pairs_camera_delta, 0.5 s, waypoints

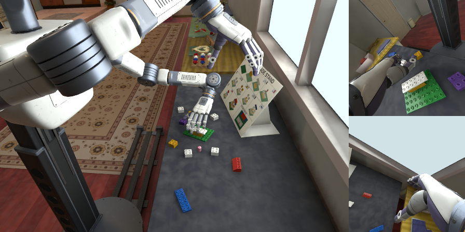R 153 -131 605, 6 82 57, 95 13 -28, 96, tips 15 -12 123, 21 106 124, 4 106 125, -13 107 122, -28 104 102. L 113 42 1114, -3 89 45, 53 -37 76, 39, tips 72 -80 89, 21 -137 103, 4 -130 120, -16 -107 120, -33 -79 105. Base. Camera 734, -6 -82 -57

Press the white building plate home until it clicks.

R: position x=+0 y=+0 z=+0 rotation rx=+0.0 ry=+0.0 rz=+0.1 | L: position x=+0 y=+0 z=+0 grip=-39 thumb thumb_x=-24 thumb_y=+7 thumb_z=-1 index index_x=-4 index_y=+66 index_z=+25 middle middle_x=+1 middle_y=+67 middle_z=-12 ring ring_x=+3 ring_y=+32 ring_z=-7 little little_x=-3 little_y=-3 little_z=-5 | base forward=+0 left=-1 turn_left=+0.0
